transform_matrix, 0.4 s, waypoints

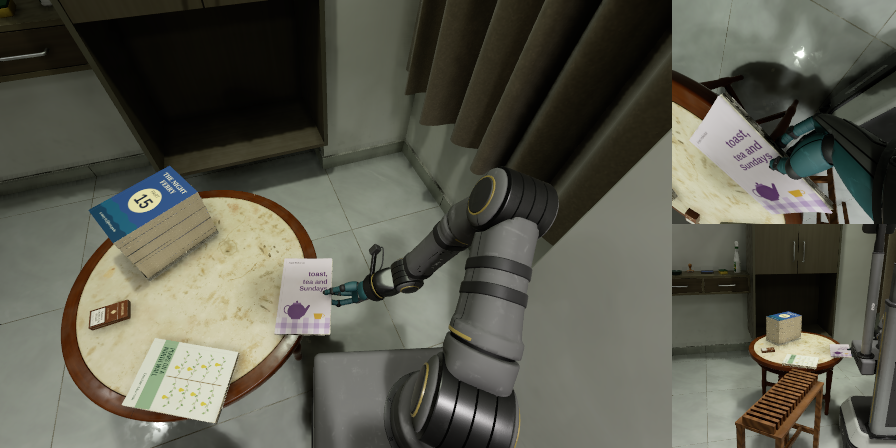R 356 159 478, 5 99 -11, 0 -11 -99, 2, tips 12 31 104, 21 46 105, 1 46 105. Base. Camera 14 155 1230, 60 -3 -80, -5 -100 0
matrix: 0.999 -0.004 0.050 0.356 -0.050 -0.106 0.993 0.159 0.002 -0.994 -0.106 0.478; gripper: 0.002; thumb: 0.012 0.031 0.104; index: 0.021 0.046 0.105; middle: 0.001 0.046 0.105
base: 0.000 0.000 0.000

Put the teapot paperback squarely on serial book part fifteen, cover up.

matrix: 0.998 -0.004 0.060 0.357 -0.060 -0.100 0.993 0.162 0.002 -0.995 -0.100 0.537; gripper: 0.000; thumb: 0.017 0.060 0.090; index: 0.017 0.033 0.099; middle: 0.004 0.033 0.098
